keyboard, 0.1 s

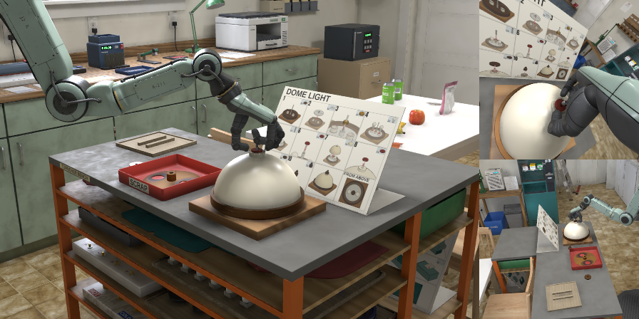R 40 443 1396, 0 100 0, 100 0 7, 23, tips 22 27 129, 22 86 130, 8 52 88, -13 48 79. Base. Camera 606, 0 31 95, 100 1 0

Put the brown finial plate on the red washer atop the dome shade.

> a1 r7 thumb 0 -2 -1
